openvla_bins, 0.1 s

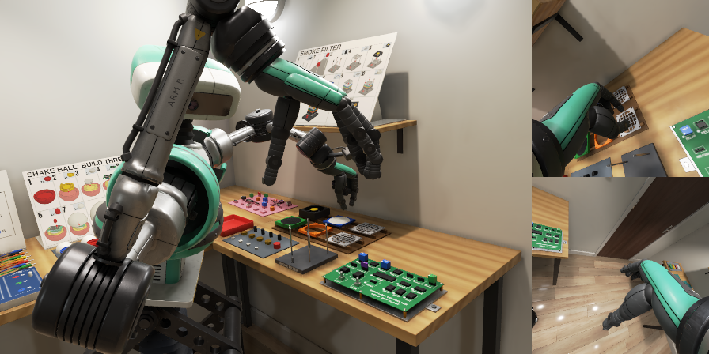R 63 -7 481, 9 97 21, 99 -10 4, 96, tips 15 -12 123, 21 106 124, 4 106 125, -13 107 122, -28 104 102. L 230 74 1123, 13 96 24, -75 25 -61, 9, tips 15 -30 124, 16 -63 125, 6 -44 75, -10 -40 66, -21 -39 59. Base. Camera 486, -9 -97 -21

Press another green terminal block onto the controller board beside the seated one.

128 128 128 128 128 128 255 128 128 128 128 128 128 128 128 128 128 128 128 128 128 128 121 123 148 128 129 128 24 128 128 128 128 128 128 128 128 128 128 128 128 128 128 128 128 128 128
